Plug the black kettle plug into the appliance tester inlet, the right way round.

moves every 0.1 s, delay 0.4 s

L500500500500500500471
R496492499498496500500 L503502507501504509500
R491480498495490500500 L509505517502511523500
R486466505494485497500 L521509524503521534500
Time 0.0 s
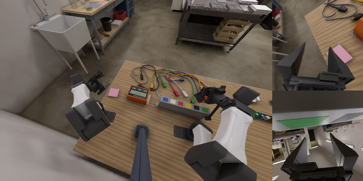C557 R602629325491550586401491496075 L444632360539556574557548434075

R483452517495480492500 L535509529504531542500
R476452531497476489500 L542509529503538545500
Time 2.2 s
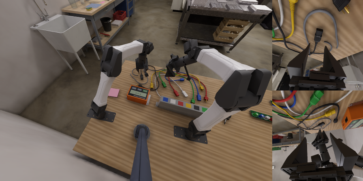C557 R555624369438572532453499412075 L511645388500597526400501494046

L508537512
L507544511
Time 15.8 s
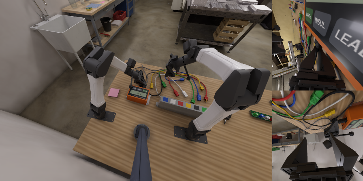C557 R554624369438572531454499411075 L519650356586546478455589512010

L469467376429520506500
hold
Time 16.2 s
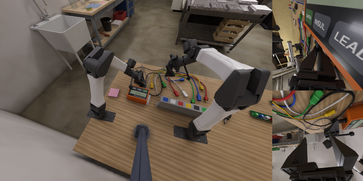C557 R554624369438572531454499411075 L519650354586546476455589510010

L477479406446515505500
L482483420454513505500
L487486433462511504500
L490489446470509502500
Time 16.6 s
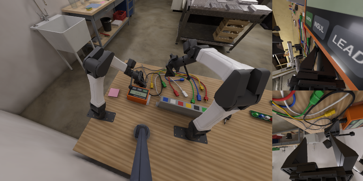C557 R554624369438572531454499411075 L519650354586546476455589510010

L494492459478507501500
L498493471485505500500
L502492484493503498500
L506492499501501497500
L508492510507500496500
L507494506504500496500
L505495499501501497500
L505496497
L504496497500502498500
hold
hold
L505496497500502498535
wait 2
L504496498
L502497499
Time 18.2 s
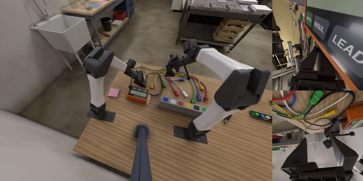C557 R554624369438572531454499411075 L519650356586546479456589512011

L496492499499501499500
L489487500498502500500
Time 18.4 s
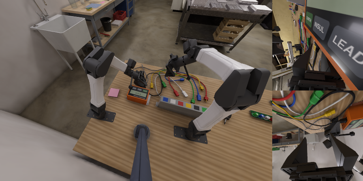C557 R554624369438572531454499411075 L519649356586546479456589512042

L479487503497500504500
L471487506497499508500
L467483512502497513500
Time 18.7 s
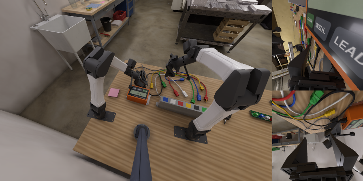C557 R554624369438572531454499411075 L520649356586545478457589513045

L468477517508495518500
L476468517515496523500
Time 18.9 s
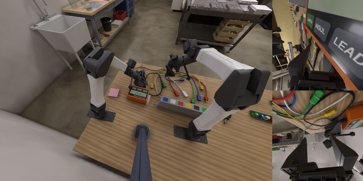C557 R554624369438572531454499411075 L519649356586545478456589512045

L483459517519498525500
L488452517521498525500
